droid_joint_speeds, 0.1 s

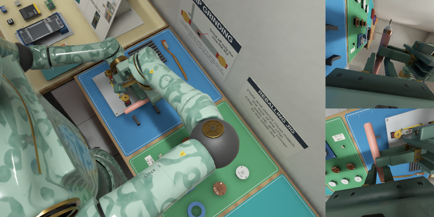R joints 93 2 -114 94 -120 79 73, 387 39 142, 7 0 -100, 0 100 0, 19. L joints 8 22 -23 89 138 -82 17, 362 49 138, 0 -100 0, 0 0 100, 27. Torso joints 405. Base. Camera 189 -283 990, 23 29 -93, 84 -55 3

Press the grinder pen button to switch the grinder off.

[0.00, 0.01, 0.00, 0.01, 0.00, 0.00, 0.00, 1.00, 0.00, -0.02, -0.02, 0.02, -0.04, 0.04, 0.01, 0.76, 0.000, 0.000, 0.000, 0.00]
